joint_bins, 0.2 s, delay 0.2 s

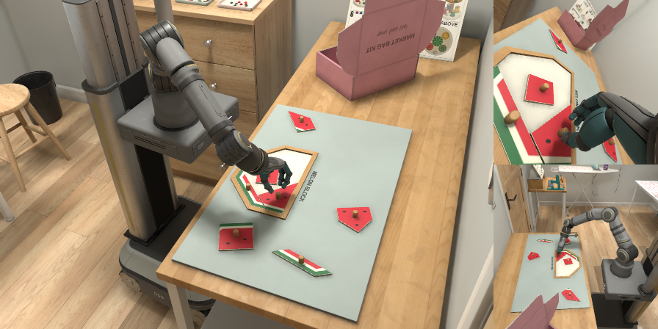R joints 53 40 26 91 29 58 -117, 488 -141 52, 11 1 -99, 39 92 5, 21, tips 12 23 104, 18 56 105, 4 57 106. Torso joints 466. Base. Camera 916 -922 884, -42 64 -65, 86 51 -5

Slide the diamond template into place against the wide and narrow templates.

130 100 133 168 151 100 143 68 128 128 128 128 128 128 128 128 128 128 128 128 128
